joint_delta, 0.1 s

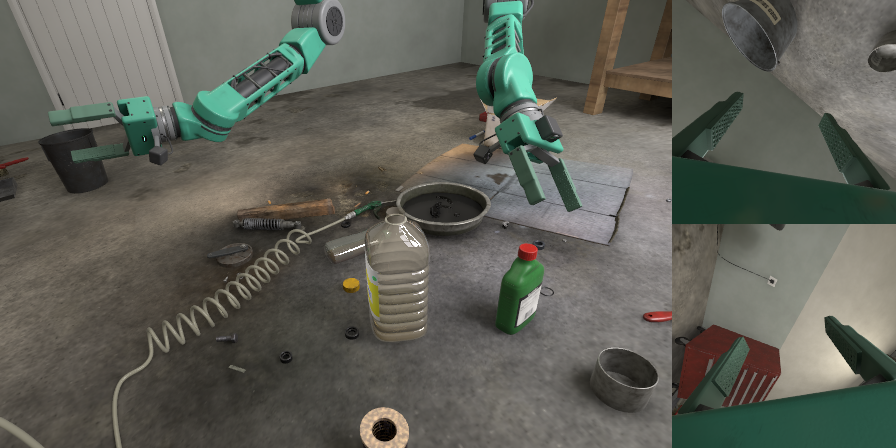R joints 39 -20 0 96 50 36 -18, 317 -634 594, 41 -91 5, 59 31 75, 104. L joints -21 -27 13 93 -28 -41 93, 457 151 454, 79 8 -61, -40 81 -42, 104. Torso joints 41. Base. Camera 1004 -197 772, -86 0 -51, 5 99 -9

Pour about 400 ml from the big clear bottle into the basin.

R503492487507300457544500 L527487486511400592441500 B500500500
